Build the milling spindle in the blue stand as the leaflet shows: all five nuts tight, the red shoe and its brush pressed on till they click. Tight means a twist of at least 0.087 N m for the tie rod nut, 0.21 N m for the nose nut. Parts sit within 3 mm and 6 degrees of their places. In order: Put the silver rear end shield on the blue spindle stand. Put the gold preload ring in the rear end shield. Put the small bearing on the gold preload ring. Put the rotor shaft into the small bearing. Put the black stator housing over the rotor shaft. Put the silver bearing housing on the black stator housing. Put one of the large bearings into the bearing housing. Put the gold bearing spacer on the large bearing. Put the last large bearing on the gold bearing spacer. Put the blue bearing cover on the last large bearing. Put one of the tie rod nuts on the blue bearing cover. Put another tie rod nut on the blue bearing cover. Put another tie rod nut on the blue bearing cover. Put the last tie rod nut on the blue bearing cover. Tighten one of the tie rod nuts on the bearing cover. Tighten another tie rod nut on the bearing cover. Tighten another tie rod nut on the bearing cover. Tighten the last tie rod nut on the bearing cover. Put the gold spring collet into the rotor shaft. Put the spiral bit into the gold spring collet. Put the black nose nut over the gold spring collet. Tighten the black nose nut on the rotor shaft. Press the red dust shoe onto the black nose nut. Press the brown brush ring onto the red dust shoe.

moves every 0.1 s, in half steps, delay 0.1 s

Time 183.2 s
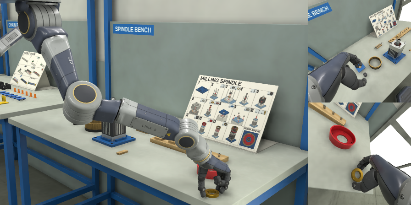C513 R548630511500600500586500551047t515515625i524576625m506578625r490541566l479539560e454555484 L384558690517594471414500449044t515482624i524424625m506424625r490460566l479461560e309553645

Rt500504500i500495500m500495500
Rt500505500i500495500m500495500
Rt500500499i500501500m500495500
R499494498t500503500i500499500m500499500
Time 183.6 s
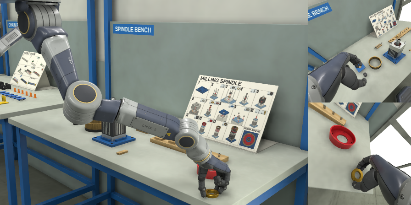C513 R548630511500600500586500551042t515516625i524573626m506573626r490541566l479539560e454555484 L384558690517594471414500449044t515482624i524424625m506424625r490460566l479461560e309553645

R499476498t500508499i499497499m500498499r500500498l500500499
R500454500t501513498i499494499m500496498r500500497l500500497
R498438501t501512498i499493499m500494498l501500497e497480474
R497434499t500509499m500494499r500500497e498478471
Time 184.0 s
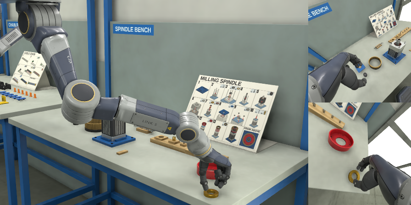C513 R548624511500600500586500551030t516525623i523570625m506570624r490541564l479540558e453554482 L384558690517594471414500449044t515482624i524424625m506424625r490460566l479461560e309553645

R497442499t499499501i501498501m500497501r500500503l500499502 Le494496502
R498458501t499499502i501499501m500498502
Rt499500501i501498501m500497501
R497494499t500503500i500495500m500496500
